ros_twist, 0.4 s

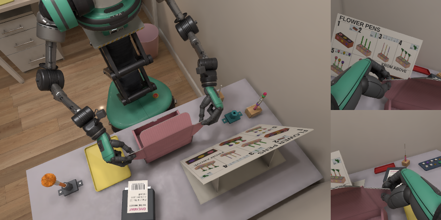R 651 -224 173, 40 66 -64, 85 -52 -1, 0, tips 14 40 123, 22 51 124, 3 54 125, -10 40 60, -21 39 54. L 677 77 180, 28 -73 -62, -94 -34 -1, 0, tips 16 -41 122, 24 -52 124, 5 -56 124, -9 -41 57, -21 -40 52. Camera 924 -206 950, -42 21 -88, 51 86 -4

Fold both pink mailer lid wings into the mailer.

right_twist: {linear: {x: -0.014, y: 0.003, z: -0.002}, angular: {x: -0.02, y: 0.01, z: -0.27}}
right_gripper: {position: 0.000}
right_thumb: {thumb_x: 0.000, thumb_y: 0.000, thumb_z: 0.000}
right_index: {index_x: 0.000, index_y: 0.000, index_z: 0.000}
right_middle: {middle_x: 0.000, middle_y: 0.000, middle_z: 0.000}
right_ring: {ring_x: 0.000, ring_y: 0.001, ring_z: -0.004}
right_little: {little_x: -0.002, little_y: 0.003, little_z: -0.006}
left_twist: {linear: {x: -0.012, y: -0.003, z: -0.003}, angular: {x: 0.02, y: 0.01, z: 0.25}}
left_gripper: {position: 0.000}
left_thumb: {thumb_x: 0.000, thumb_y: -0.003, thumb_z: 0.000}
left_index: {index_x: 0.000, index_y: 0.000, index_z: 0.000}
left_middle: {middle_x: 0.000, middle_y: 0.000, middle_z: 0.000}
left_ring: {ring_x: -0.002, ring_y: -0.003, ring_z: -0.003}
left_little: {little_x: -0.001, little_y: -0.002, little_z: -0.002}
